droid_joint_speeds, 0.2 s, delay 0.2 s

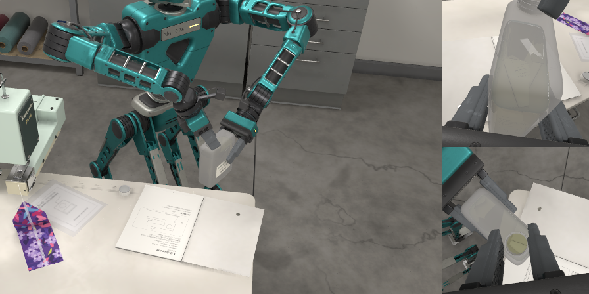R joints -46 130 44 102 -48 51 -37, 487 -193 242, 20 46 -87, 92 -40 0, 31. L joints 101 14 -121 95 -52 2 -29, 472 -139 158, 20 -84 -51, -97 -23 0, 53. Torso joints 143. Camera 1360 -998 1155, -57 54 -62, 65 76 7

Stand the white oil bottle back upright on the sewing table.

[0.00, 0.00, 0.00, 0.00, 0.00, 0.00, 0.00, 1.00, 0.00, 0.00, 0.00, 0.00, 0.00, 0.00, 0.00, 0.51, 0.000]
